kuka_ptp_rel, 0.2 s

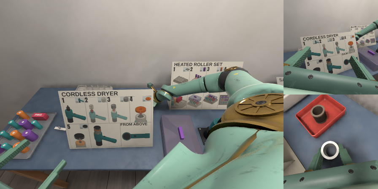R joints 48 66 -85 87 -129 19 16, 486 -398 19, 58 20 -79, 33 -94 0, 41. L joints -8 28 -8 142 83 -55 149, 349 83 291, 51 -85 -13, -85 -48 -23, 110. Torso joints 437. Base. Camera 99 -52 626, 54 -45 -71, -64 -77 0

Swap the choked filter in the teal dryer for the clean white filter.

R: PTP_REL {A1 0.71, A2 1.05, A3 0.19, A4 1.59, A5 0.11, A6 1.21, A7 -0.37}
R: GRIP(30.8)
